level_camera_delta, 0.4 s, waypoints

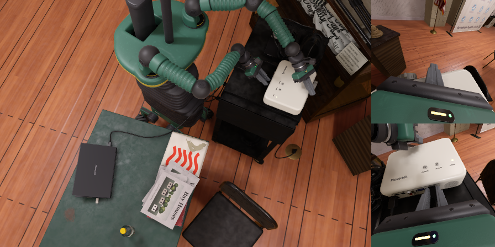R 436 1437 806, 69 63 -35, -46 1 -89, 19. L 660 1392 709, 50 55 -67, -80 0 -60, 0. Base. Camera 1819, -1 93 36, 100 1 0

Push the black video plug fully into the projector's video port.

R510500494500500499481 L495510502501501501501 B500500500
